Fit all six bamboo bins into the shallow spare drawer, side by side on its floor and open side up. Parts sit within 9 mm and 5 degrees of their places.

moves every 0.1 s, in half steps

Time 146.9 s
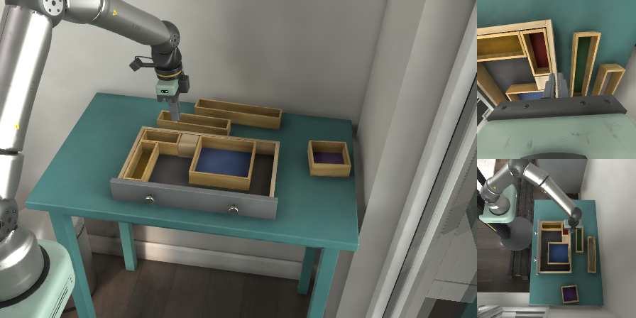C540 R469701531511599498514501599004e415599469

R588500571497502480500
R588500571497502478500
R586500573497502478500
R588502573499502480500
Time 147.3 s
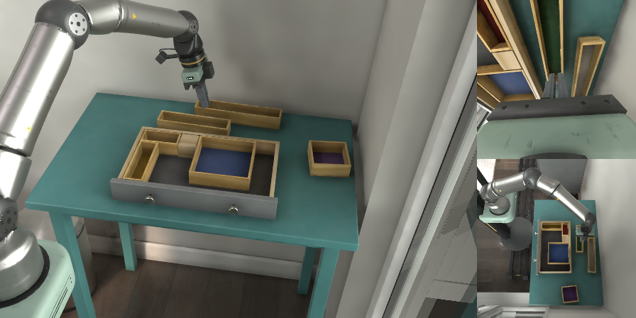C540 R488701547526596494516502599004e421616481

R585508568499502480500
R576514561499502480500
R554520545500500484500
R534520526500500488500
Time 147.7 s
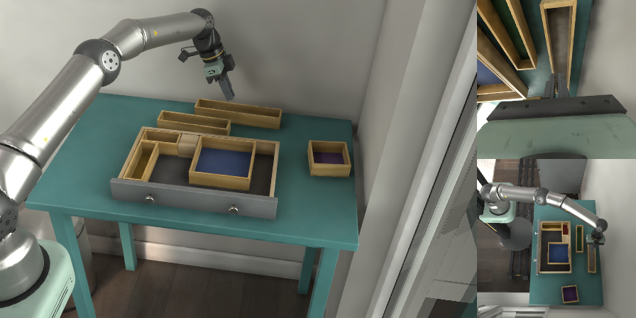C540 R504704560539592493517500599004e432640488

R518512512499500492500
hold
hold
hold
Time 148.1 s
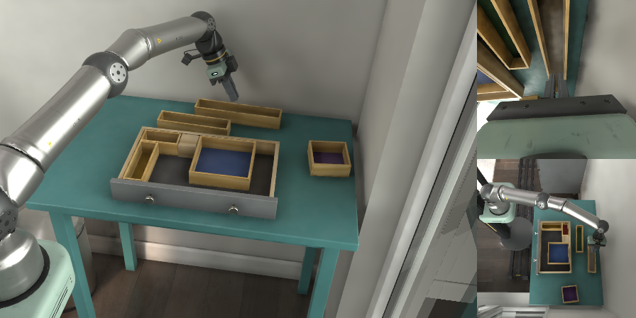C540 R506705561542591492517500598004e434646489

R500508500
R500516500502500500500
R498526502
R498534502
